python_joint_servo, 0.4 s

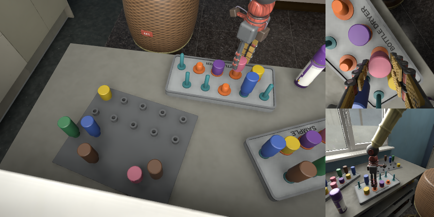R joints -58 16 39 93 0 32 -6, 313 450 104, 0 0 -100, -90 44 0, 46. Torso joints 337. Base. Camera 932 406 711, -46 -22 -86, -37 93 -4
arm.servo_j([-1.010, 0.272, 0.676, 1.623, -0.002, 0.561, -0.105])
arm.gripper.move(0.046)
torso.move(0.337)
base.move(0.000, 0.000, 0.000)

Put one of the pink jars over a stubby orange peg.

arm.servo_j([-1.011, 0.314, 0.693, 1.601, 0.000, 0.524, -0.105])
arm.gripper.move(0.045)
